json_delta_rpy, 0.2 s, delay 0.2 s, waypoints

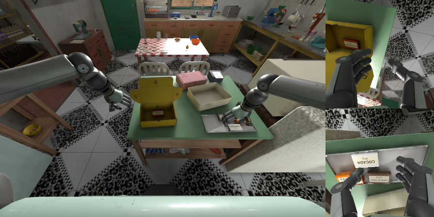R 524 -448 79, 4 -1 -100, -1 100 -1, 78, tips 0 -48 145, 23 47 147, 0 47 147, -23 47 147. L 569 230 175, 20 -19 -96, -8 97 -21, 40, tips 0 30 145, 23 -28 147, 0 -28 147, -23 -27 147. Base. Head 0 49. Camera 133 -1 660, 66 0 -75, 0 -100 0

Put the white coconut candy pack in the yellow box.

{"right": {"position": {"x": -1.9, "y": -26.9, "z": -13.9}, "rotation": {"roll": 0.1, "pitch": 0.0, "yaw": -0.5}, "grip": 0.75, "thumb": {"thumb_x": 0.0, "thumb_y": -9.2, "thumb_z": -0.2}, "index": {"index_x": 0.0, "index_y": 7.6, "index_z": -0.1}, "middle": {"middle_x": 0.0, "middle_y": 7.2, "middle_z": -0.1}, "ring": {"ring_x": 0.0, "ring_y": 7.5, "ring_z": -0.2}}, "left": {"position": {"x": 0.2, "y": 0.6, "z": -0.4}, "rotation": {"roll": 0.2, "pitch": -0.2, "yaw": -0.1}, "thumb": {"thumb_x": 0.0, "thumb_y": 0.4, "thumb_z": -0.1}, "index": {"index_x": 0.0, "index_y": -0.1, "index_z": 0.0}, "middle": {"middle_x": 0.0, "middle_y": -1.2, "middle_z": 0.0}, "ring": {"ring_x": 0.0, "ring_y": -0.4, "ring_z": 0.0}}, "base": {"forward": 0.0, "left": 0.1, "turn_left": 0.0}, "head": {"pan": 0.1, "tilt": 0.0}}
